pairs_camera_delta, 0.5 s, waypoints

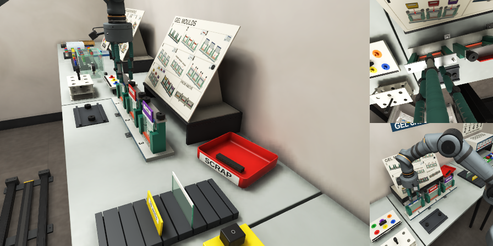R -243 -183 921, -2 88 47, 83 28 -48, 42. Base. Camera 399, 2 -88 -47

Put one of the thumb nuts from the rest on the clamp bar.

position x=+0 y=+1 z=+0 rotation rx=+0.1 ry=-0.1 rz=+0.0 grip=+12
